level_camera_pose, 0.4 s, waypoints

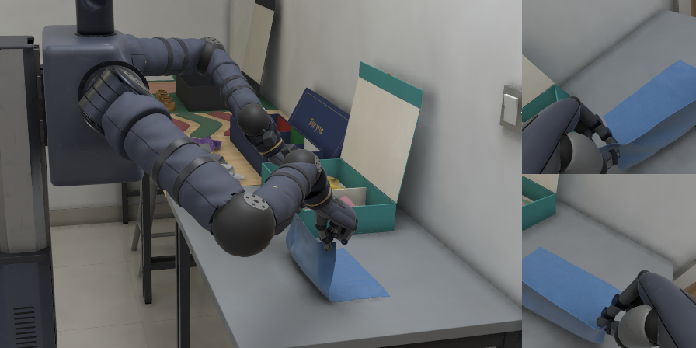R 148 632 1503, -15 96 24, 94 6 34, 0, tips 8 47 122, 21 45 124, 6 45 63, -10 43 56, -22 42 51. L 91 633 1711, -4 99 -13, -98 -6 -17, 0, tips 15 -41 122, 17 -54 124, 7 -45 63, -10 -43 56, -22 -42 51. Base. Camera 1556, 1 31 95, 100 -2 0
R537658626485596524594506534000t500500500i500500500m500500500r500500500l500500500 L523658678496599487402494483000t500500500i500500500m500500500r500500500l500500500 B500500500

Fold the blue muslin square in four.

R546660628484596524594507534000t509509497i499491496 L532660680496599487402494483001t501492497i502510496m500500501l501501501
